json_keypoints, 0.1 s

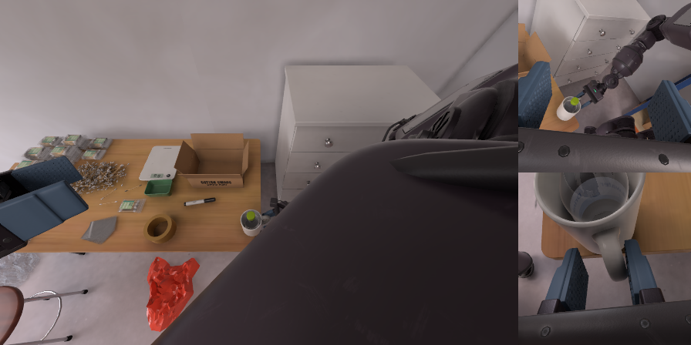R 403 -228 58, 52 60 -61, 76 -65 1, 38. L 524 44 532, -1 -98 -21, -93 -7 36, 94. Camera 275 -50 718, 39 -40 -83, -71 -71 0
{"right": {"points": [341.1, -300.6, 130.6, 381.4, -209.4, 57.7, 425.5, -247.1, 58.1]}, "left": {"points": [525.1, 161.5, 556.7, 471.3, 40.1, 552.4, 577.5, 48.0, 511.7]}}

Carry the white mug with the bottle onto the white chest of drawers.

{"right": {"points": [341.0, -300.8, 126.1, 381.3, -209.8, 53.1, 425.4, -247.5, 53.5]}, "left": {"points": [525.1, 161.5, 556.5, 471.2, 40.1, 552.2, 577.4, 48.0, 511.5]}}
